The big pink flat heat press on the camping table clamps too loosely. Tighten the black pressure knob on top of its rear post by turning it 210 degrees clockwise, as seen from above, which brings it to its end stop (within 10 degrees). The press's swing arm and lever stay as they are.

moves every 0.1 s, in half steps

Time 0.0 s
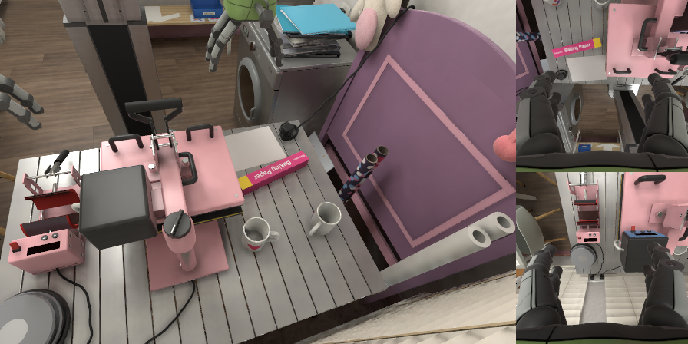C555 R399592326500600500595500530126t518426647i518574647m482574647r482426647e368552394 L504586380500600500405500470126t518574647i518426647m482426647r482574647e464550441

R497498503 L498498501
L498498487496498499500
L497498462491496495500
L493502433486496492500
L489508411480494490500
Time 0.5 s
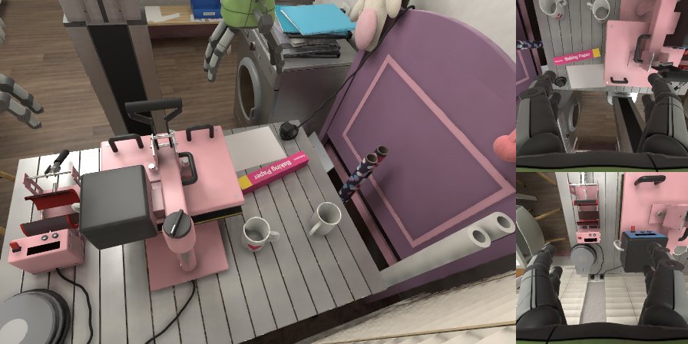C555 R399592326500600500595500530126t518426647i518574647m482574647r482426647e368552394 L504586370504600493406501467126t518574647i518426647m482426647r482574647e464553436

L486516400476492489500
L483524397476492489500
L477532401474492488500
L474540405474492488500
L470548410474492488500
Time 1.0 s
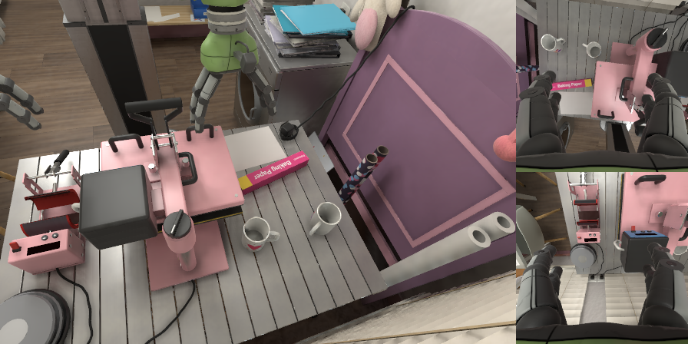C555 R399592326500600500595500530126t518426647i518574647m482574647r482426647e368552394 L500595343514596475409503460126t518574647i518426647m482426647r482574647e462564425

L469552414472494490500
L466558417472494490500
L465564421474494490500
L466560432476494491500
L472548448479494492500
